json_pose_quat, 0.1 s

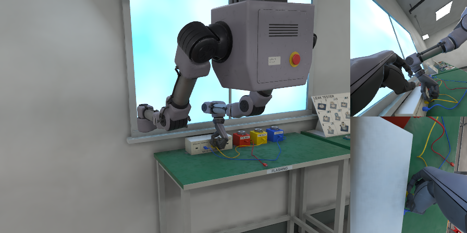R 543 -209 31, 20 56 -80, -65 -54 -54, 0, tips 13 40 108, 21 53 110, 5 44 70, -11 41 62, -27 39 55. L 544 -41 200, -13 -82 -55, -20 57 -80, 9, tips 15 -29 125, 22 -63 125, 5 -43 74, -11 -40 66, -27 -37 59. Base. Camera -751 758 555, 85 -48 -21, -50 -87 -4
{"right": {"position": [0.543, -0.209, 0.031], "rotation": [0.314, -0.876, 0.366, 0.015], "gripper": 0.000, "thumb": [0.013, 0.040, 0.108], "index": [0.021, 0.053, 0.110], "middle": [0.005, 0.044, 0.070], "ring": [-0.011, 0.041, 0.062], "little": [-0.027, 0.039, 0.055]}, "left": {"position": [0.544, -0.041, 0.200], "rotation": [0.106, 0.058, -0.879, 0.461], "gripper": 0.009, "thumb": [0.015, -0.029, 0.125], "index": [0.022, -0.063, 0.125], "middle": [0.005, -0.043, 0.074], "ring": [-0.011, -0.040, 0.066], "little": [-0.027, -0.037, 0.059]}, "base": [0.000, 0.000, 0.000]}

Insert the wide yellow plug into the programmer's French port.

{"right": {"position": [0.548, -0.210, 0.033], "rotation": [0.316, -0.876, 0.364, 0.011], "thumb": [0.017, 0.046, 0.105], "index": [0.021, 0.045, 0.105], "middle": [0.005, 0.044, 0.069], "ring": [-0.011, 0.042, 0.061], "little": [-0.027, 0.039, 0.056]}, "left": {"position": [0.547, -0.042, 0.201], "rotation": [0.105, 0.058, -0.879, 0.462], "thumb": [0.015, -0.030, 0.124], "index": [0.022, -0.064, 0.126], "middle": [0.005, -0.043, 0.073]}}
